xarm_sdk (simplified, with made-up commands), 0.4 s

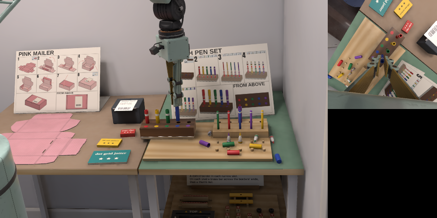R 746 -419 934, 0 1 -100, 87 49 0, 13. Base. Camera -761 -641 1519, 91 16 -38, 14 -99 -9
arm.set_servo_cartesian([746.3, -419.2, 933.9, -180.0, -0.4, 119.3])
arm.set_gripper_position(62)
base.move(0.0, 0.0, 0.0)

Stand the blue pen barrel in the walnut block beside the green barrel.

arm.set_servo_cartesian([746.6, -420.9, 930.3, -179.9, -0.4, 119.3])
arm.set_gripper_position(2)
base.move(-0.1, 0.0, 0.0)
